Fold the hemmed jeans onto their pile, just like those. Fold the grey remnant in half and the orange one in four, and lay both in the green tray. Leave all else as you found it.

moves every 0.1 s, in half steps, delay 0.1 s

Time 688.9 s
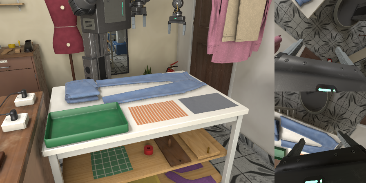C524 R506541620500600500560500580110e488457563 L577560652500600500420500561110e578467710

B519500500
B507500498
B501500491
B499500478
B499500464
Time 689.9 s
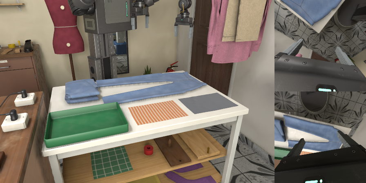C524 R504541601500600500575500566110e475457549 L580560619500600500434500575110e593468675

B500500425
B500500427
B500500432
B500500440
B500500450
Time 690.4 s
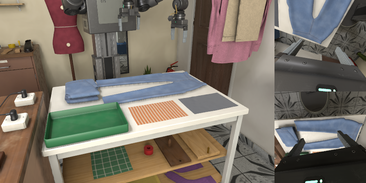C524 R487541587500600500590500543110e445457545 L564560584500600500457500590110e592467634

L502498504 B500500460
B500500473
R502500502 L502500504 B500500487
R504500502 L502502504
L502500504
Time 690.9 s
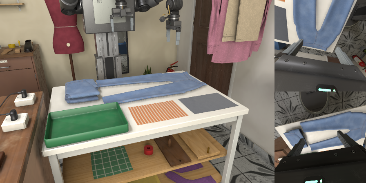C524 R478541583500600500595500531110e431457546 L554560569500600500469500595110e589467615

hold
hold
hold
hold
hold
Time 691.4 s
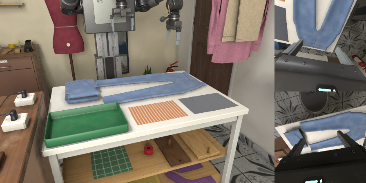C524 R478541583500600500595500531110e431457546 L555560570500600500469500595110e589468616

hold
R496500484500506500500e486488500 L507502495
R494502466500510500500e474478499 L513506488500500500495
R491502453500514500500e468474500 L518510482
R490504447500518500493e465480496 L522512479
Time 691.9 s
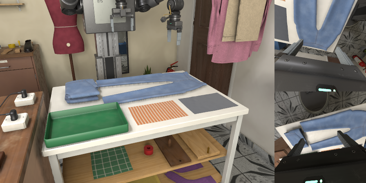C524 R478541580500600500596500528110e428455546 L556560569500600500469500595109e589468615

R489506439500522500500e464492488 L526514477
R489508435500524500500e465506480 L528516477500500500493
R488512429500524500500e467514476 L529518473
R487516425500526500493 L531520472500500500496
R487520421500528500500 L533524470
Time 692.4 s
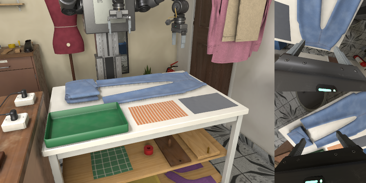C524 R475543565500600500600500510103e420454543 L562564563499600500469500595098e589471613

R487522421498530500496 L533526470500500498495
R485528419498532500500 L533528470
R487530419498534500495 L533528470498500500495
R487536419500536500500 L533532470
R489538421500536500496 L533534470498502500494e498532480
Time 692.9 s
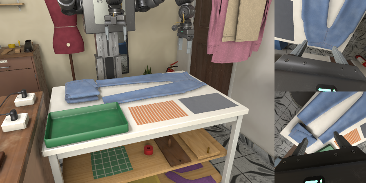C524 R471550544500600500599500483087e413461536 L571571556500600500469499595084e588476609

R487544423500536500500 L531536472e500538482
R489548425498538498495 L529536473500500498495e500546480
R490550429498538498500 L527538475e496540478
R492554430498538500495 L525540475500500500494
R493556434500538500500 L524540477
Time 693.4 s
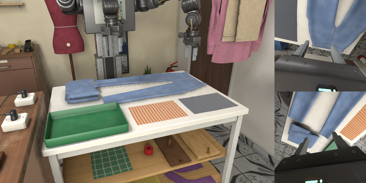C524 R468561525500600500588500452078e410471531 L578580548500600500469500595073e587485603

R495558438500538500495 L522540477500500500495
R495560442498538500500 L518542480
R496562448498536500496 L514542482498500498495
R497562454498536500500 L511540487
R499560458498536500496 L509540489
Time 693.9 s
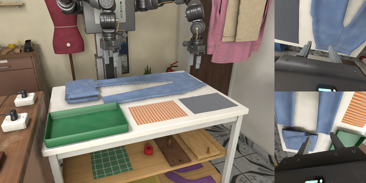C524 R467576509500600501567501426064e413484528 L583591543500600500469500595057e584493598

R502560464498534498500 L505540489500500500500
R502560466500534498500 L503542490
R503560470500534500500 L503542492
R505556473500530500495 L503540492500500500497
R508556479498522500500 L503540494
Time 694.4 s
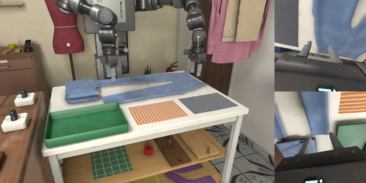C524 R467592500500600501541501409060e418498527 L585601540500600500469500595057e581501594

R506554483498514500500 L502540496
R505558487 L502538496
R503558488 L500536498
R503558490 L500532498
R503552492 L500528498
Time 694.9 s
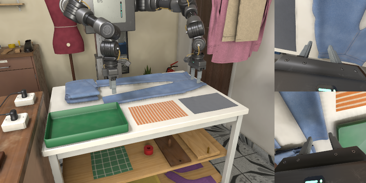C524 R468606495499600500530501405055e425510530 L585611539500600500469500595054e578508591

R503546494 L500524498
R502536496 L500520500
R502522498 L500512500
hold
hold
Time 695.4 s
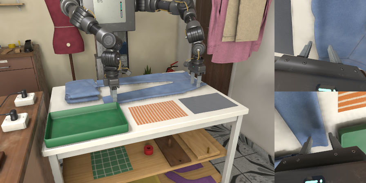C524 R469617494500600500530500405055e430519534 L586617538500600500469500595054e577513590

R498500500
hold
hold
R500502500 L500502500
R500506500 L500506500
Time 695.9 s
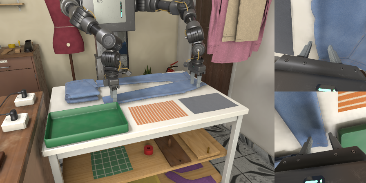C524 R468617494500600500530500405055e430519534 L586617538500600500469500595054e577513590

R500510502 L498510500
R500512502 L498512500
R500512500 L500512500
R500512498 L500512500
R500510500 L500510500
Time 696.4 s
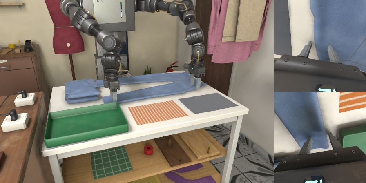C524 R469620494500600500530500405055e431521534 L586620538500600500469500595054e576515589

R500508500 L500508500
R500504500
L498502500
hold
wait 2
R500504500 L500502500
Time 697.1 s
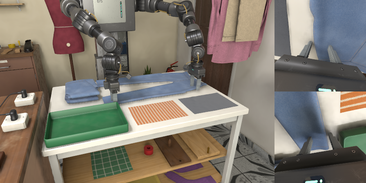C524 R469621494500600500530500405055e432523535 L585621538500600500469500595054e575516589

R498506500 L500504500
hold
L500504500
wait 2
R500504502500500500495 L498504502500500500495
R498502504500500500489 L498504504500500500490
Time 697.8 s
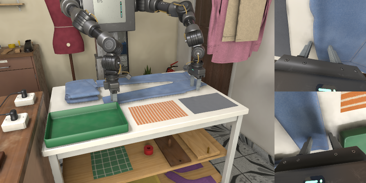C524 R468622494500600500530500405055e432523536 L586622538500600500469500595054e575517589

R499502506 L499504506
R498504504500500500495 L498504504498500500494
R498504504 L499504506
R498502504500500500494 L500504504498500500495
R497502506 L499504506
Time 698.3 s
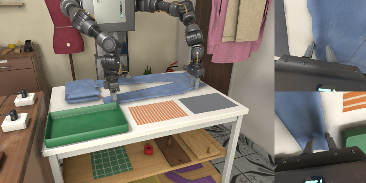C524 R468622495500600501530501405039e430523535 L585622539500600500470500595038e576516590

R496504504498500500495 L499504506500500498494
R498504504 L499504508
R498504504500500500494 L501504506500500500495
R497504506 L501504506
R496504504500500500495 L501504506500500500494
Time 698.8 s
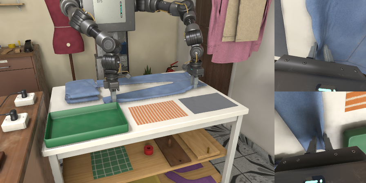C524 R468622497500600500531500405022e428522533 L584622541500600500470500595022e578515591

R497502506 L499504508
R498504504500500500494 L499504506500500500494
R499504506 L501504508
R496504504500500500497 L501504508500500500496
R497504506 L501504508
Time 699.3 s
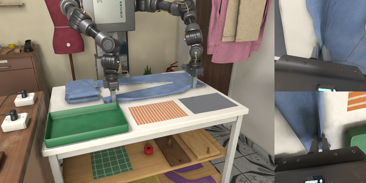C524 R467622498500600500531500405011e426521532 L584622542500600500470500595012e579515592

R497504506 L499504508502500500495
R497504506 L499504508502500500495
R496504504 L501504508
R496504504 L501504506
hold
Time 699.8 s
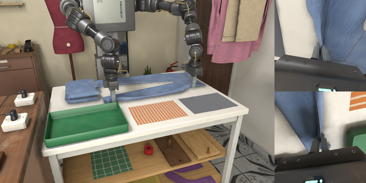C524 R467622499500600500531500405008e425520532 L584622543500600500470500595008e580514593

hold
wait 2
R498494502 L502496504
R498484502 L502488504
R498474502 L501478506
R498466504 L499470506
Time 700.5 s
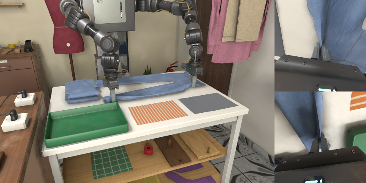C524 R467620500500600500531500405008e424519531 L584621544500600500470500595008e580513594

R497460508 L499466508
R495458511 L497462510
R494456517 L497462512
R492456519 L496460515
R491454525 L492460521
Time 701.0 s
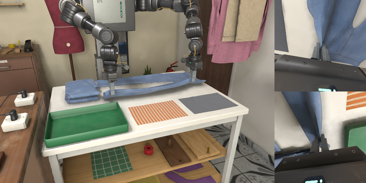C524 R466611502500600500531500405008e419511528 L583612546500600500470500595008e584507597

R487454532 L491460525
R486456538 L489464531
R485460542 L490464533
R485464546 L488468538
R484468550 L488470540
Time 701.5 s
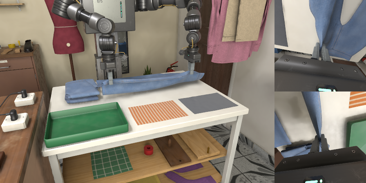C524 R463600510500600500531500405008e411503525 L581603553500600500470500595008e589500604

R482470552 L487474542
R480474553 L485478542
R482482552 L485484542
R482488552 L487490542500500500490
R484494550 L488496540
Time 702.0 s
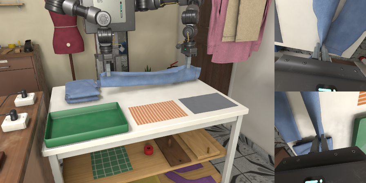C524 R459593523500600500531500405008e404498524 L578597563500600500470500595006e595495612

R485498546 L488498538
R487500542 L488498534
R486500538 L489500529
R488500534 L491500525
R491500525 L492500521e508514517
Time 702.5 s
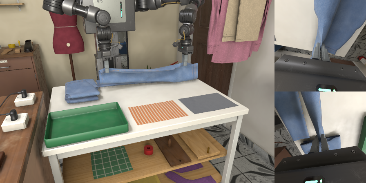C524 R456592535500600500531500405008e402498524 L575596572500600500470500595004e598495619

R494500515 Le508510513
L501500506
hold
hold
hold
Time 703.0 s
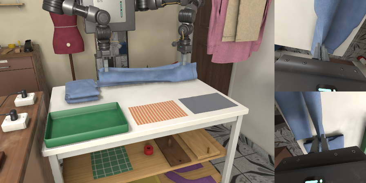C524 R455592538500600500531500405008e401498524 L574596575500600500470500595004e599497621

hold
hold
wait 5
R498510504 L498500504
R497518508 L497502508
R495528513 L495506511
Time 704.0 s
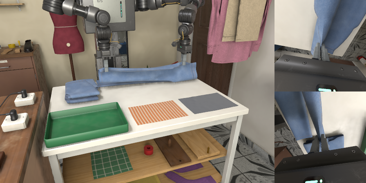C524 R454592538500600500531500405008e401499524 L574596575500600500470500595004e599497621

R493530513 L495506513
R494534517 L496508517
R494534521 L494510519
R493534525 L493512523
R491532527 L493514523
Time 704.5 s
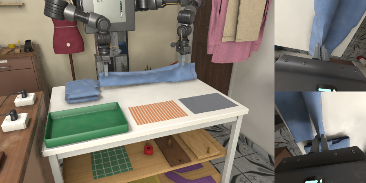C524 R453600542500600500531500405008e402505524 L573598579500600500470500595004e600498623

R489530529 L493516525
R487524532 L491520527
R488520534 L491522529
R488518534 L491524529
R488518536 L491524529
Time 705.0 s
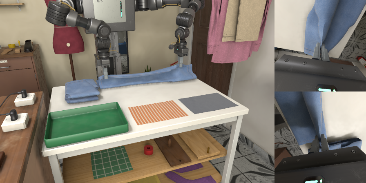C524 R451608550500600500531500405008e403512524 L571603585500600500470500595004e601501626

R488518534 L491524527
R488518534e510514503 L491526525
R487518532 L493528523
R489518529 L492526521
R491518527 L494524521e504526516
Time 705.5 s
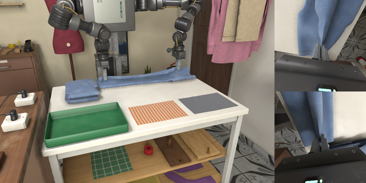C524 R448612558500600500531500405008e405516525 L569610592500600500470500595004e602506629

R491516525 L494524519
R493514523 L496522515
R494512519 L495518511
R495510513 L497516508
R497506508 L499508506
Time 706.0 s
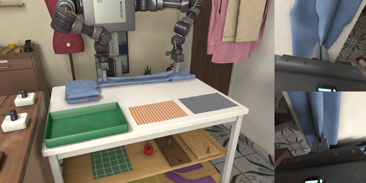C524 R446616564500600500531500405008e407521526 L567615596500600500470500595004e603511631

hold
L498500502
hold
hold
hold
R498498500500500500514 L500498502500500500515
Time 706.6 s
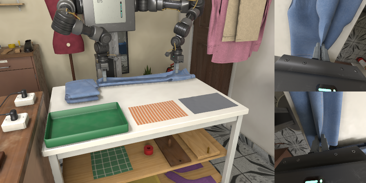C524 R446617565500600500531500405008e407522527 L567617597500600500470500595004e603512632

R498496502500500500526 L498496502500500500528
R498496504 L498496502
R498496504500500500537 L498496502500500500537
R498496502 L500496504
R498494502500500500521 L498494504500500500521
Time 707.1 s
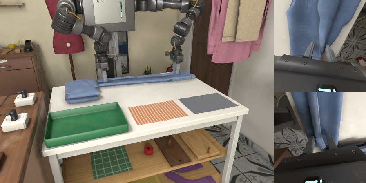C524 R446616566500600500531500405046e408522526 L567616597500600500470500595044e603511632

L498494502
R498496504500500500512 L498494502500500500513
R498496504 L498496502
R498496504500500500513 L498496502500500500514
R498496504 L498496502
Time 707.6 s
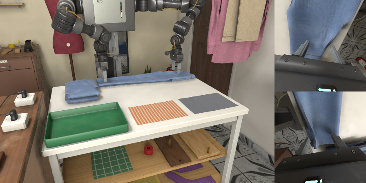C524 R445615567500600500531500405079e408521526 L567615598500600500470500595078e603511633

R498496502 L498496502
hold
R500498500 L500498502
hold
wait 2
R500496500500504500500 L500496500500496500500
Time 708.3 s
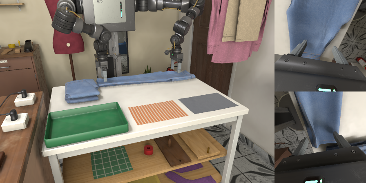C524 R445614567500600500531500405085e408520526 L566614598500600500470500595085e603510633

R500494500500508500500 L502492498500490500500
R498490500500512500500 L502488498500488500500
R498488502500514500500 L504488498500486500500
R498488500500516500500 L504486496500484500500
R500486500500518500495 L504484496500482500494
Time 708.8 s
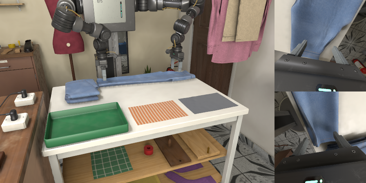C524 R445612567500600500522500402085e408519526 L567612598500600500461500592085e603509634

R500486500500518500500 L504482496500482500500
R498486500500520500500 L506482497500480500500
R498486500500522500500e508470497 L506484495500478500500
R498486500500524500496e514462498 L507484495500478500496
R498488500500524500500e510470499 L507484493500476500500
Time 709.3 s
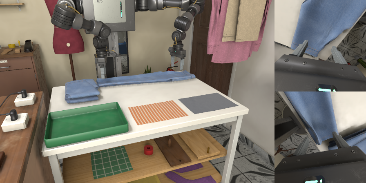C524 R445609567500600500504500400076e409515526 L568608597500600500445500584075e604507635

R496490502500526500500e504484500 L507486495500474500500
R496492502500528500500 L507490493500472500500
R496496500502530500500 L509492495500470500500
R496496500502532498500 L511494495500468500500
R496496500502534498494 L511494493500466500495
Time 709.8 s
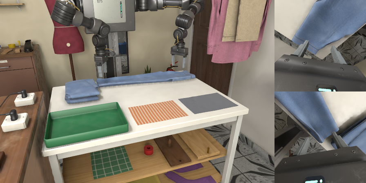C524 R444607567500600501480501402076e410511525 L571605595500600500427500568075e604506636

R496498500502534498500 L513494492500466500500
R496498500502536498500 L513494492500464498500e500490496
R494498501502536496500 L513494492500464498500
R492498501502536496500 L513494490500464500500
R492500501502536498500 L513496494500464500500
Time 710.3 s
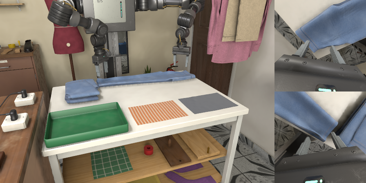C524 R443606568503600502450503413070e406511525 L574603593500600500409500542070e604504636

R494498503502536498495 L513496494500462500494
R494498501504536498500 L513498494500462500500
R494500501504538498500 L513498494500464500500
R492502501502536498500 L510500497500468500500
R492502501502532498500 L508500497500472500500
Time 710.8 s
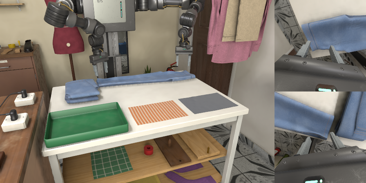C524 R441606568506600503425506434065e401512524 L577603592500600500401500511064e605504637

R494504501502528498500 L508500499500478500500
R494508501504526498500e486504500 L508500499500482500500
R494512503504526498500 L508500499500484500500
R494514501504524500500 L508502497500486500500
R496514500502524500500 L506502497500488500500
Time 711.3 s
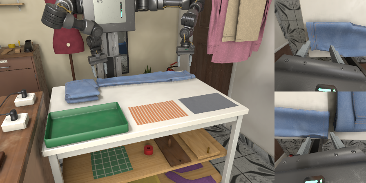C524 R440608568509600503411509454065e398514524 L579603591500600500400500493064e605505638

R496516500502522498500 L506504499500486500500
R498516500502518498500 L506502499500486500500
R498514500502514500500 L504502502500488500500
R500514500 L504504500500488500500
R500516500 L504504500500488500500
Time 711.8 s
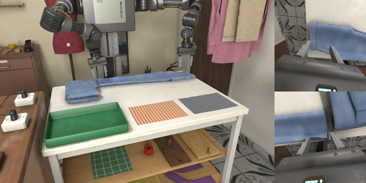C524 R439612568510599503405510470065e395518524 L581604591500600500402500481064e605506639

R500516500 L504504500500490500500
R498516500 L502504502500492500500
R498514500 L502504502500492500500
R500512500 L502502500500492500500e500494496
R500512500 L502502500500492500500
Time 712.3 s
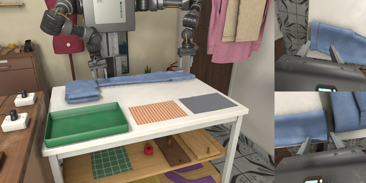C524 R439616568509599504405510470065e394522525 L582605591500600500404500473064e605506639

R500510500 L502502500500494498500
hold
R500506500500500498500
hold
hold
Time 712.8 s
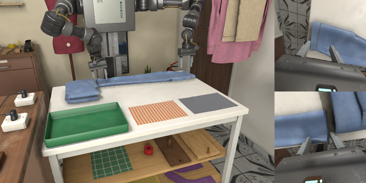C524 R439617568509600503405510470065e394523525 L582605591501600500405500470064e605506638

hold
R500506500
R500508500
R500510498
R500514498
R500518498
R500520498
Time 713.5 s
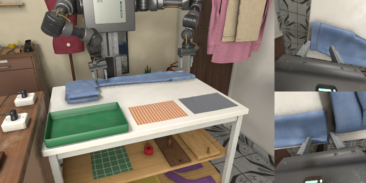C524 R439618568509600502405509470065e394524525 L582605591500600500405500470064e605506638

R500520498
R500512498
hold
R500502500
hold
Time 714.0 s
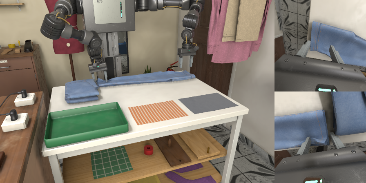C524 R439621568510599503405510470065e393527526 L582605591501600500405500470064e605506638

hold
hold
R500502500
R500506500
hold
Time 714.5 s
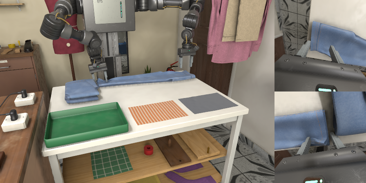C524 R439621568510599503405511470065e392527526 L582605591501600500405500470064e605506638

hold
hold
R500500498500500500500
R502496498500500502500
R504490496498500504500
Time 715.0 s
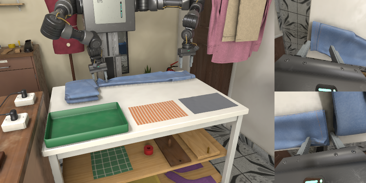C524 R439621568509600503405510470065e393527526 L582605591501600500405500470064e605506638

R505488493498500504500
R507492489
R508496485
R506500485
R505502487
